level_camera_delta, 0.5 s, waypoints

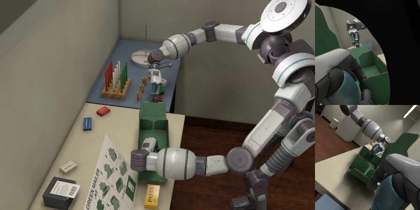R 33 1358 1884, -7 94 -33, 1 -33 -94, 35, tips 22 20 153, 22 96 155, 9 54 93. L 42 1400 1455, 30 87 40, 5 40 -91, 0, tips 26 -46 131, 28 -68 135, 9 -56 77. Base. Camera 2243, 2 60 80, 100 -3 0

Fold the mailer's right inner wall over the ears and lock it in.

R499474411482501500499t500499500i500500500m500500500 L500509500501501497500t500495499i501508496m500501501 B500500500
